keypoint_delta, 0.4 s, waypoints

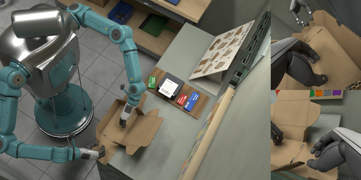R -81 1321 367, 36 70 62, 87 0 -50, 16, tips 15 32 124, 21 62 125, 4 63 125. L 51 1341 524, 4 100 -1, 40 -1 92, 44, tips 15 -17 124, 21 -76 125, 4 -76 125. Base. Camera 2209, 7 88 47, 100 -8 0

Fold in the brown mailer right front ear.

R451504537495500503503500498t500500500i501501500m500500500 L498516496506497517499502499t500501501i500480500m500499500
